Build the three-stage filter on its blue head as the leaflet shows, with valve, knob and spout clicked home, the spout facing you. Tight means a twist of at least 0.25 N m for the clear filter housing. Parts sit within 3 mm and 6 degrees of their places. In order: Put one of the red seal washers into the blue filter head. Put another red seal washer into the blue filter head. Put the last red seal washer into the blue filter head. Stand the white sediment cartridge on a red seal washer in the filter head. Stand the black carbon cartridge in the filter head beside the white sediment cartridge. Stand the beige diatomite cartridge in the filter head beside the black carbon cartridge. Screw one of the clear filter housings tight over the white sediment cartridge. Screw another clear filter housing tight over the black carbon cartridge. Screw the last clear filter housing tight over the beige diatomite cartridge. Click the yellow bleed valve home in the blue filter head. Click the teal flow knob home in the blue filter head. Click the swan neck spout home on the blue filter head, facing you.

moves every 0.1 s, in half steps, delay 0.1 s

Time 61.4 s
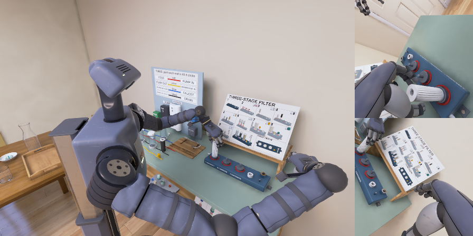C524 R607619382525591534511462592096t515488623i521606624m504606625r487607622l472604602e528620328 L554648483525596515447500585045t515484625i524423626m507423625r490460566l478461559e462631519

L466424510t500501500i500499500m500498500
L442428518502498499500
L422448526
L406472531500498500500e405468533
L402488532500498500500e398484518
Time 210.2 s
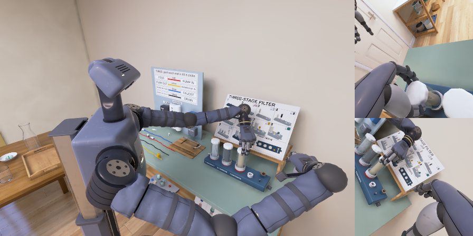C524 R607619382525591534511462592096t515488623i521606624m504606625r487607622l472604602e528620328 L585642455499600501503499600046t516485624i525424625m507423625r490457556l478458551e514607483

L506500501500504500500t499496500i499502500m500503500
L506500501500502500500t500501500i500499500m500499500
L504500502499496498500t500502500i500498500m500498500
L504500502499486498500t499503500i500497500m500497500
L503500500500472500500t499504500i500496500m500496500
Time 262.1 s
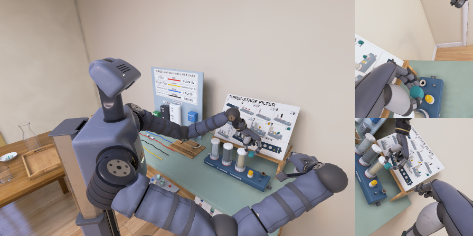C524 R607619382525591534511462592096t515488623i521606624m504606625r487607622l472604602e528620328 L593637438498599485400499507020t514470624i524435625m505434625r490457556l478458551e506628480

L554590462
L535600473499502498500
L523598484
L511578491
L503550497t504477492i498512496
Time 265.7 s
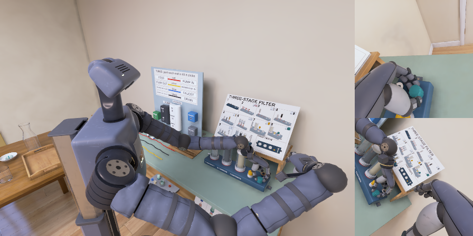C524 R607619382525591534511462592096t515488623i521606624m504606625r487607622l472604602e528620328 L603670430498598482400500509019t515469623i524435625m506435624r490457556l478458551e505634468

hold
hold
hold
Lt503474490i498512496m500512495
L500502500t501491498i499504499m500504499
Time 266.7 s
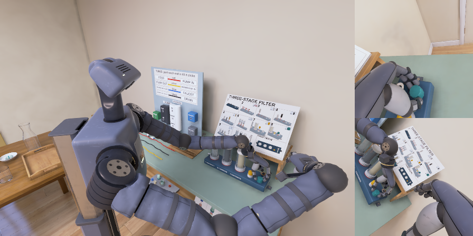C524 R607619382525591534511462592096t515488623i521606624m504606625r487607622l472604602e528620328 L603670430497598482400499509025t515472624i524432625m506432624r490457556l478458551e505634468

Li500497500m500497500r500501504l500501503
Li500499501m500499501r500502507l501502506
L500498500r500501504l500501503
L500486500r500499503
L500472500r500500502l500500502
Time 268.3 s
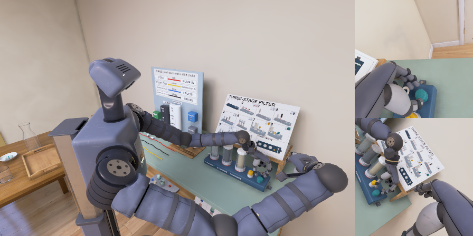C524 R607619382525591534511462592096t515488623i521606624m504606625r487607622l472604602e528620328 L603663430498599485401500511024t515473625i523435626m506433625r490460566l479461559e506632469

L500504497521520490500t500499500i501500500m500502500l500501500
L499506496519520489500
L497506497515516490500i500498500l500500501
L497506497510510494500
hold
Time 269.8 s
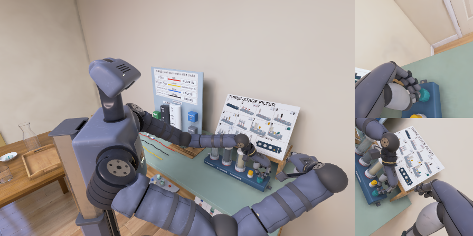C524 R607619382525591534511462592096t515488623i521606624m504606625r487607622l472604602e528620328 L603665430507600504405505529000t515459623i523444625m506444625r490460566l478461559e506632470

Lr500500501l501500500
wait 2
L500504500500502500500
L497510500
L497516500500502500500
L498518501
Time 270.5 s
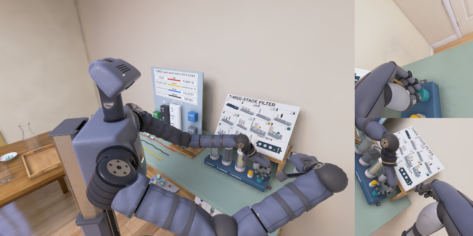C524 R607619382525591534511462592096t515488623i521606624m504606625r487607622l472604602e528620328 L603666430507600503405505530004t515462624i524443626m506443625r490460566l479461559e506632470

L497524503
L497532503500500503500
L498540504
L498544504
L498544507
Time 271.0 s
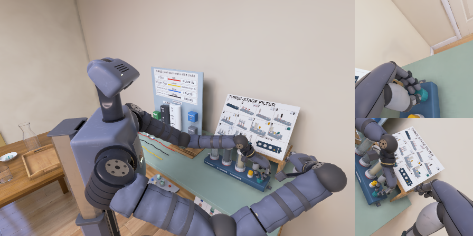C524 R606619382525591534511462592096t515488623i521606624m504606625r487607622l472604602e528620328 L603666430509600502405507531005t514463624i523444625m506443625r490460566l479461559e505633470

Li501500500
Lt502498500
L498542504
L498528504
L500514503
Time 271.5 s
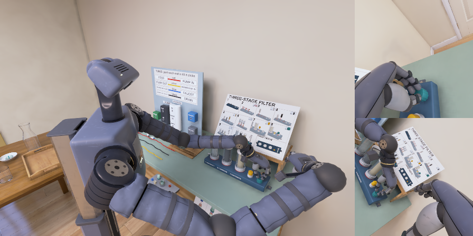C524 R606619382525591534511462592096t515488623i521606624m504606625r487607622l472604602e528620328 L603666430509600502405507531005t515463624i524444625m506443625r490460566l479461559e505633470

L501498502
L501486502
L500484500
L499488498t499500500
hold
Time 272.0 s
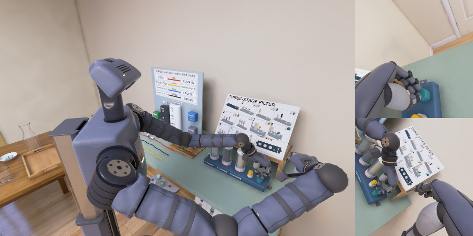C524 R607619382525591534511462592096t515488623i521606624m504606625r487607622l472604602e528620328 L603664430506600503405505531003t516462624i524444625m506443625r490460566l479461559e506632470

Lt499501500
Lt500505500i499496500m500496500
Lt500506500i499494500m500495500
hold
Lt500503500i500497500
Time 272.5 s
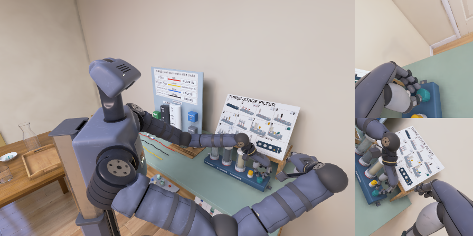C524 R607619382525591534511462592096t515488623i521606624m504606625r487607622l472604602e528620328 L603664430506600503405505531012t515466624i523440625m506439625r490460566l479461559e506632470

L500498500
L500490500
L500478500
L498462501
L498452501
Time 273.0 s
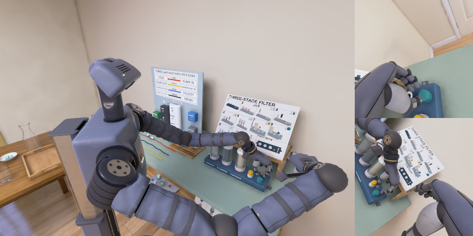C524 R607619382525591534511462592096t515488623i521606624m504606625r487607622l472604602e528620328 L603661430506600503405505531015t515468624i523438625m506438625r490460566l479461559e506631470

L500456500
L500470500
L500486500
hold
hold
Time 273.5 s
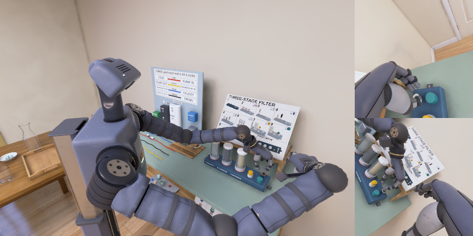C524 R607619382525591534511462592096t515488623i521606624m504606625r487607622l472604602e528620328 L603653430506600503405505531015t515468624i523438625m506438625r490460566l479461559e508628471

hold
L500490500
L500478500
L500450500
L498426501e519464507
L500410500
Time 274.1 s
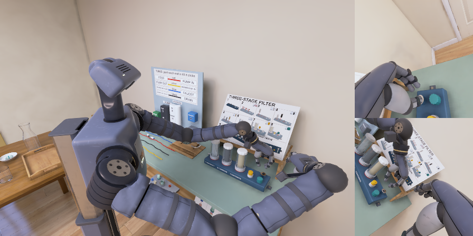C524 R607619382525591534511462592096t515488623i521606624m504606625r487607622l472604602e528620328 L603645430506600503405505531015t515468624i523438625m506438625r490460566l479461559e510626471

L498412501
L499432498
L499458498
L500480500
hold
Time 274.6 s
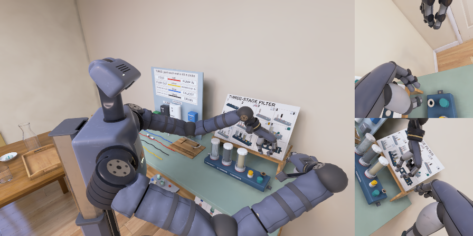C524 R607619382525591534511462592096t515488623i521606624m504606625r487607622l472604602e528620328 L603628430506600503405505531015t515468624i523438625m506438625r490460566l479461559e514617471

hold
hold
R500494500 L500496500
R500482500e500482500 L500482500e500480500
R500466500e500464500 L500466500e500462500
R498454501e500454500 L498454501e498454501
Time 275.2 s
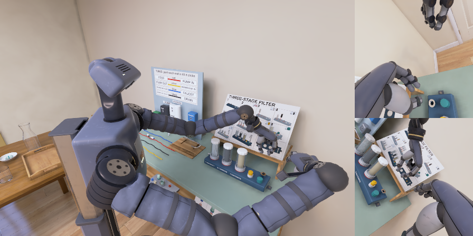C524 R607618382525591534511462592096t515488623i521606624m504606625r487607622l472604602e528618328 L603626430506600503405505531015t515468624i523438625m506438625r490460566l479461559e515615471

R497456500e500458500 L497458500e500458500
R500466500e500468500 L497468500e500466500
R500484500 L500484500
R500498500
hold
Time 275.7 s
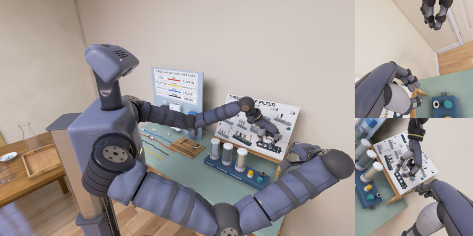C524 R607608382525591534511462592096t515488623i521606624m504606625r487607622l472604602e528609328 L603617430506600503405505531015t515468624i523438625m506438625r490460566l479461559e515605471

hold
hold
hold
B501500508
B503500523
R501500504 L501502504 B506500541
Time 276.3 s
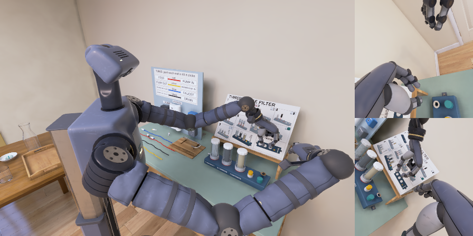C524 R607608383525591534510462592096t515488623i521606624m504606625r487607622l472604602e528609329 L603617431506600503405505530015t515468624i523438625m506438625r490460566l479461559e514605472

B508500555
R502500512 L501502510 B509501564
B509501568
B509501566
B508501559
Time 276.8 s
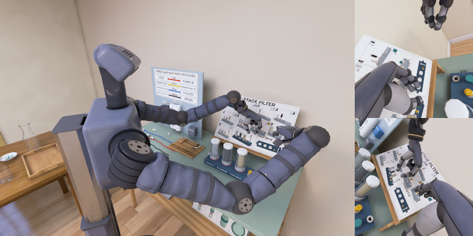C524 R610609421517591538492462592096t515488623i521606624m504606625r487607622l472604602e544609351 L596617467505600504401505511015t515468624i523438625m506438625r490460566l479461559e501605489

B506500548
B504500533
R501500494 B502500516
R501500492 L502498493
hold
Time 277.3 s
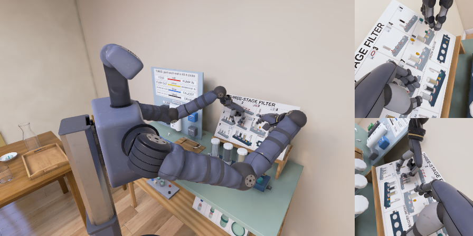C524 R607608449511591540478463590096t515488623i521606624m504606625r487607622l472604602e552609370 L586617492505600505400505495015t515468624i523438625m506438625r490460566l479461559e489606499

L501498494
hold
hold
hold
hold
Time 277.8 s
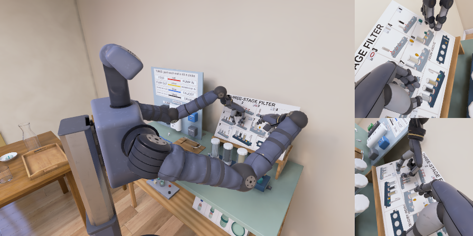C524 R607609448511591541478462590096t515488623i521606624m504606625r487607622l472604602e552609369 L586617491505600505400505495015t515468624i523438625m506438625r490460566l479461559e489605498

hold
Lt500501500i500499501
Lt500508502i500490503m500506495
Lt500523503i498474503m499517480
Lt500536500i496464499m500519463
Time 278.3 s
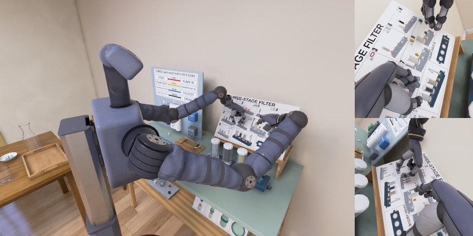C524 R607609448511591541478462590096t515488623i521606624m504606625r487607622l472604602e552609369 L586617491505600505400505495017t515470625i524436626m506439624r490460566l479461559e489605499

Lt500536497i493467496m500512459
Li494480495m501502470
Li495491497
Lm500499494
hold
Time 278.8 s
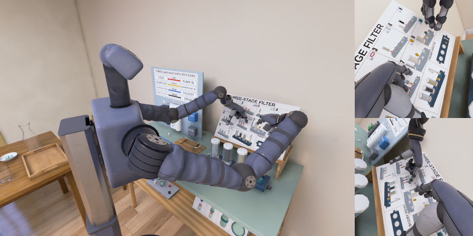C524 R607609448511591541478462590096t515488623i521606624m504606625r487607622l472604602e552609369 L586617491505600505400505495070t515511623i516395624m506457576r490460566l479461559e489605499

Lm500500499
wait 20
R503498482501504502500
R509494461504508502500
R516490432507514505500
R520488408507520505500
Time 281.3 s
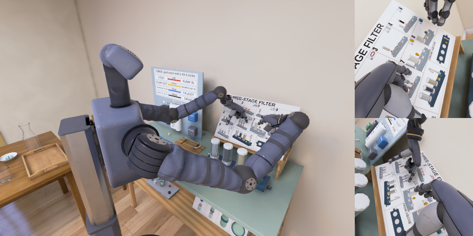C524 R608608444512590541481461590096t515488623i521606624m504606625r487607622l472604602e552610367 L586617491505600505400505495072t515512623i515394623m506457574r490460566l479461559e489605499

R521488394504522505500
R521486394503520503500
R519486395498520501500
R519486398496520498500
R519484398495520497500
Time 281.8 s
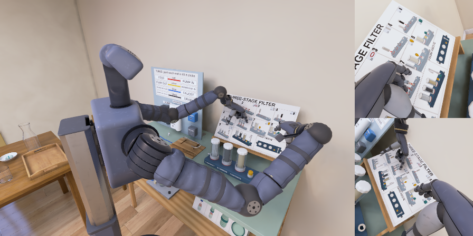C524 R614605418517589542499458591096t515488623i521606624m504606625r487607622l472604602e550615349 L586617491505600505400505495072t515512623i515394623m506457574r490460566l479461559e489605499

R520484402495518497500
R514488423493514498500
R509490451496508498500
R505494478496504498500
hold
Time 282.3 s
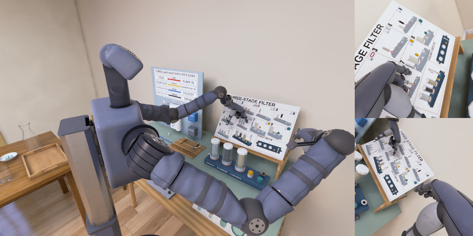C524 R618601395525590535511461592096t515488623i521606624m504606625r487607622l472604602e548614336 L586617491505600505400505495072t515512623i515394623m506457574r490460566l479461559e489605499

R498500501
hold
hold
R500498500 L500498500
R500488500e500490503 L500488500e500488500
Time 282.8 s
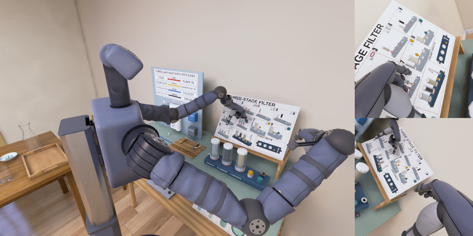C524 R619601394525591534511463592096t515488623i521606624m504606625r487607622l472604602e548613336 L586617491505600505400505495072t515512623i515394623m506457574r490460566l479461559e489605499

R500472500e500472503 L500472500e500472500
R500458500e500460500 L497458500e500458500
R497456500e500458500 L497456500e500458500
R497464500e500464500 L497464500e500464500
R500480500e498478501 L500480500e500478500
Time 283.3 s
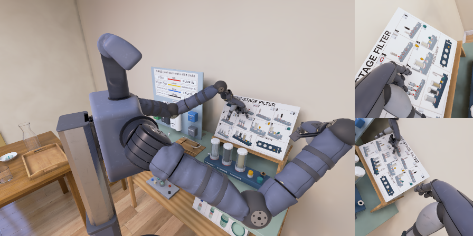C524 R618592394525591534511463592096t515488623i521606624m504606625r487607622l472604602e548606336 L586608491505600505400505495072t515512623i515394623m506457574r490460566l479461559e489598499

Re500492500
hold
hold
hold
hold
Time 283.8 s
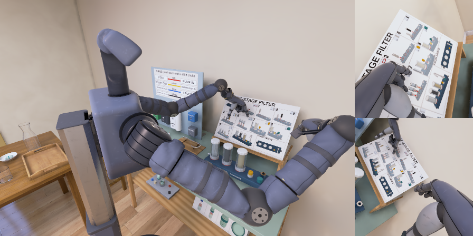C524 R619591394525591534511463592096t515488623i521606624m504606625r487607622l472604602e548603336 L586607491505600505400505495072t515512623i515394623m506457574r490460566l479461559e489595499

hold
hold
hold
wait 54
R498520501 L496484501503498500500t500494501i500507502
R498538501 L490470503506494501500t500489503i500511503r500500499
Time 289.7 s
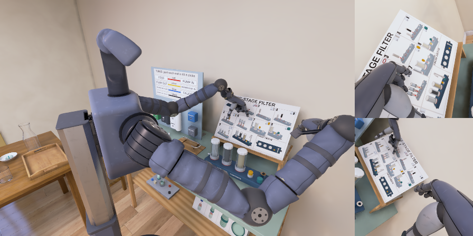C524 R619591394525591534511463592096t515488623i521606624m504606625r487607622l472604602e548603336 L586607491505600505400505495072t515512623i515394623m506457574r490460566l479461559e489595499

R498548501 L472474510508490501500t501471504i501529505m500500498r500500498l500500498
R498544501 L451494520510488502500t500491502i500508502m500500499r500500499l500501500
R498528501 L432524528514486504500t501478501i501522501m500500498r500499498l500500499
L420548535518482506500t501467495i502532495m500500497r500500497l500500498
L418566540521478506500t502461493i503539493l501500497
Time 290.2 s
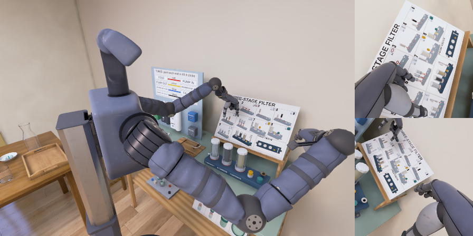C524 R619601395525591534511463592096t515488623i521606624m504606625r487607622l472604602e545609335 L574606496502599516401504485034t515487627i516420628m506457573r490460564l479461558e484598503

L421572540522476508500t499513498i499487498m500500502r500500502l500500502
R500500500501500502500 L424576537523474509500t499532500i498467500m500500502r500500502l500500502
L427576538525472511500t499541501i498459501m500500502l500500502
L430576541523472512500m500500502r500500501l500500501
L432578544522474513500
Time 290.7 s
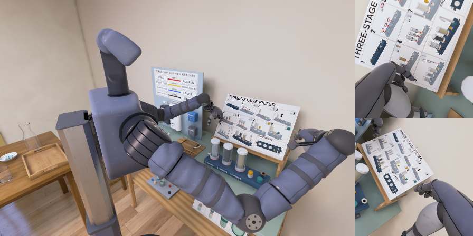C524 R618601395525591534511462592096t515488623i521606624m504606625r487607622l472604602e545609335 L554625507489593535407503463050t515497625i515408626m506457573r490460565l479461559e468610509

L435580547522474513500
L436582545520476515500
L441584544519478513500e461518506
L443586545516480513500
L451592541513482513500
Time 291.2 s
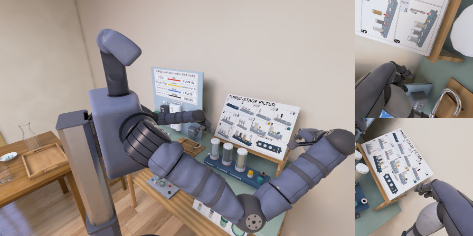C524 R618601395525591534511462592096t515488623i521606624m504606625r487607622l472604602e545609335 L536646520470583547417501444059t515504624i515403625m506457575r490460566l479461559e456617511

L460594533512484511500
L475578521509488508500
L488554507505494503500
L496526501501498502500
hold
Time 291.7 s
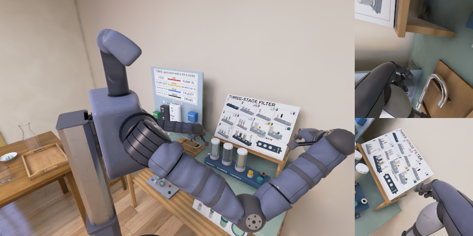C524 R618601395525591534511462592096t515488623i521606624m504606625r487607622l472604602e545609335 L528666526459577549424500435059t515504624i515403625m506457575r490460566l479461559e451622508

L500500500500500500500
hold
L500502500
L500514500
L500528500
L498540501
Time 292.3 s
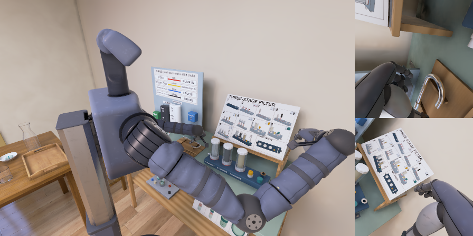C524 R618601395525591534511462592096t515488623i521606624m504606625r487607622l472604602e545609335 L528668526458577549424500435059t515504624i515403625m506457575r490460566l479461559e451623508

L498544501
L500538500
L500528500e505502496
L500514500
L500504500
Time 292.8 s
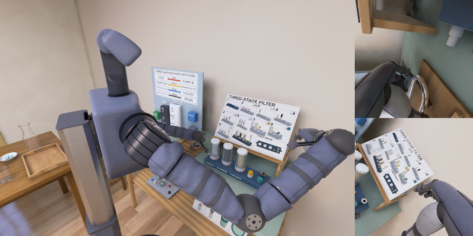C524 R618601395525591534511462592096t515488623i521606624m504606625r487607622l472604602e545609335 L528677526458577549424500435059t515504624i515403625m506457575r490460566l479461559e452625505

hold
Lt500490500i500509500
Lt500496501i500503501
Lt500489501i500510501m500500498r500500499l500500499
Lt500498500i500501500m500500499r500500501l501500500
Lt500490500i500510500m500500498r500500499l500500499
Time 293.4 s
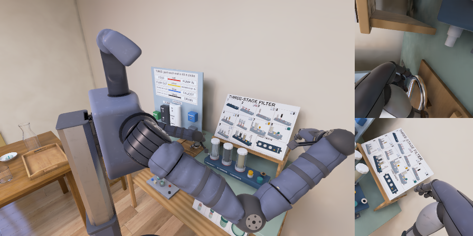C524 R618601395525591534511462592096t515488623i521606624m504606625r487607622l472604602e545609335 L528677526458577549424500435049t515497625i515409626m506457574r490460565l479461559e452625505

Lt501482500i501517500m500500497r500500497l500500498
Lt500477499i501523499l501500497
Lm500500497r500500497
Lm500500497r500500497l501499497
Lt501478499m500500497
Lm500500497r499500497l500500498
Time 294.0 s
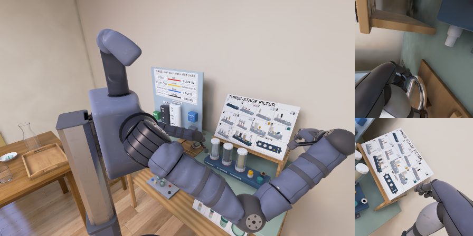C524 R618601395525591534511462592096t515488623i521606624m504606625r487607622l472604602e545609335 L528678526458577549424500435047t515496625i515411626m506457569r491460561l479461555e452625505

Lm500500497r499500497l500500498
hold
Rt505503501i500503499 Lm500500497r500499498l500499498
Rt534524502i501513494m500508499r500503499
Rt557554489i503522488m500522495r499512496l498504497
Rt554581469i505532477m500536486r497525488l494507495 Lm500499499r500499499l500499499
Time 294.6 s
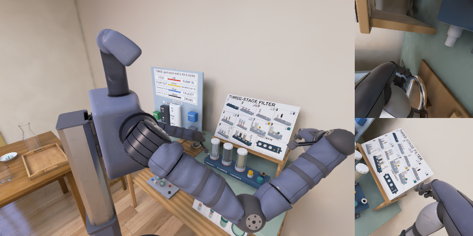C524 R618601395525591534511462592096t524493625i521609623m504608625r487607621l472604602e545609335 L528677526458577549424500435047t515496625i515411626m506456564r490459557l479460552e452625505

Rt517590453i505526479m500532483r496528483l491513489
Rt486568460m501521486l490516486
Ri501506494m501510491r498510492l493512489 Lr500499499
Rt489510495i499499501m500504497l497506494
Rt497495505i493479517m499479513r500492506l499501498
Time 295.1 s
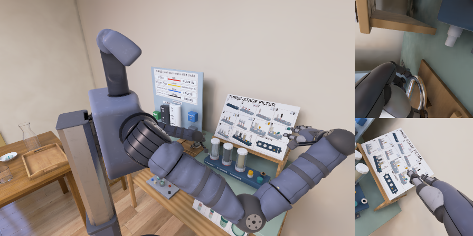C524 R618601395525591534511462592030t562599577i527640601m505648607r483638604l462619591e545609335 L528677526458577549424500435048t515496625i515411626m506456563r490458556l478459551e452625505

Rt494480512i490445528m499430517r502452518l502478513
Rt483467511i493421522m501401484r505412497l510439511
Rt471457502i497430508m503419456r506414460l515422482
Rt470461493m502461452r505448450l513443458
Rt479474493m501492475l509477463
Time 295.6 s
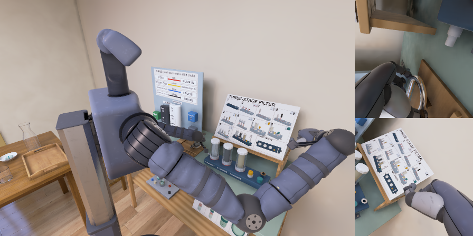C524 R618601395525591534511462592000t543571588i517566629m505552599r488554604l469561601e545609335 L528678526458577549424500435048t515496625i515411626m506456563r490458556l478459551e452625505

Ri500497499
Rt496497498i500497499r500500494l501500494
R499504506497498500500t498498499i500497499 L500492500499500498500
R498512517496494501500t499499499 L498478501496500495500
R499526530491488502500 L500454500491498489500
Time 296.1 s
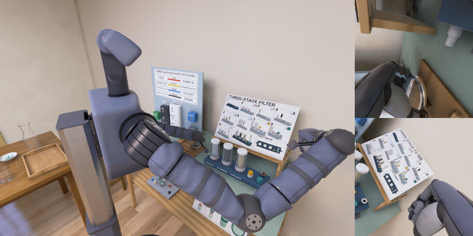C524 R618601395524591534511463592000t523545582i517548625m506544574r490540568l478538561e545609336 L528677526459577549424500435048t515496625i515411626m506456563r490458556l478459551e452625505

R499540545486482502500t499500499 L502428499483498483500
R501548554481476503500 L507406496478498477500
R503546557480474504500 L512394493475496474500
R506544557478474502500 L521392485474496472500e496476524
R509546558478476502500 L529394478474498472500
